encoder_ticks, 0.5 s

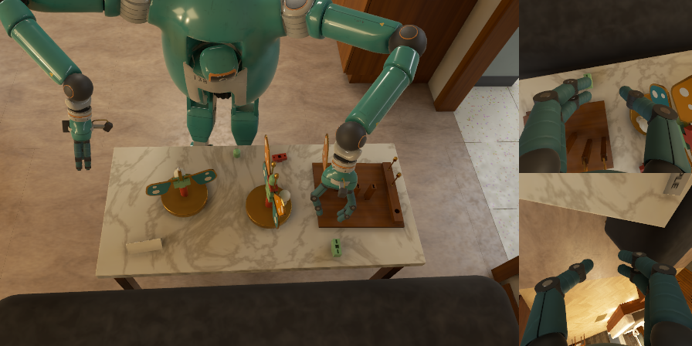R joints 89 94 -95 129 63 -60 43, 429 -358 154, 41 -12 -91, 85 40 33, 35, tips 0 -26 145, 12 26 147, -12 25 147. L joints 92 85 -90 103 83 -52 127, 551 363 200, 46 -3 -89, -10 -100 -1, 40, tips 0 29 145, 12 -28 147, -12 -28 147. Torso joints 481. Base. Camera 1024 142 1193, -50 2 -86, -7 100 6
3065,3112,963,3516,2760,1360,2541,35,0,-26,145,12,26,147,-12,25,147,3096,3019,1019,3216,2993,1460,3492,40,0,29,145,12,-28,147,-12,-28,147,481,0,0,2048

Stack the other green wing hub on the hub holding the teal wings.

3064,3110,962,3514,2760,1361,2540,35,0,-26,145,12,26,147,-12,26,147,2975,2927,975,3069,2890,1579,3610,40,0,29,145,12,-28,147,-12,-28,147,482,0,0,2048
